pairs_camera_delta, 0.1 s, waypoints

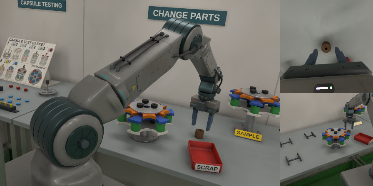R 261 136 1020, -9 95 31, 76 26 -60, 56. Base. Camera 476, 8 -95 -30

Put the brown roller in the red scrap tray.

position x=+0 y=+5 z=+2 rotation rx=+0.0 ry=+0.2 rz=+0.1 | base forward=+0 left=+0 turn_left=+0.0
